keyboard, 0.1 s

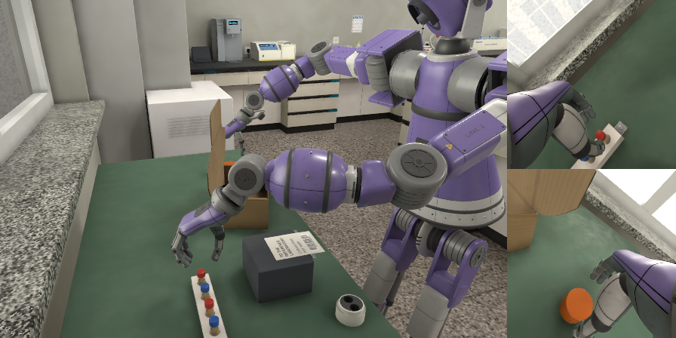R -92 491 1298, 0 100 0, -95 0 -31, 80, tips 15 -1 124, 21 94 126, 4 94 125, -12 95 122. L -113 470 641, 0 100 0, 100 0 -3, 39, tips 15 -20 124, 21 -74 125, 4 -74 125, -12 -75 122. Base. Camera 1455, 0 39 92, 100 1 0

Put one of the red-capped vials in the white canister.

R> x1 thumb 0 1 0 L> f1
